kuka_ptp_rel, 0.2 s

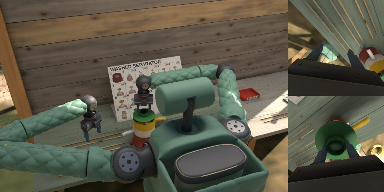R joints 96 32 -91 121 -85 89 -74, 608 0 229, 1 0 -100, -30 -95 0, 57. L joints 126 74 -122 140 97 -84 100, 501 328 230, 1 -1 -100, 61 -79 1, 79. Torso joints 628. Base. Camera -657 407 1199, 80 -26 -54, -32 -95 -2

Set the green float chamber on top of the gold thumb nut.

R: PTP_REL {A1 -0.10, A2 0.03, A3 -0.07, A4 0.12, A5 -0.14, A6 -0.06, A7 0.09}
R: GRIP(46.7)
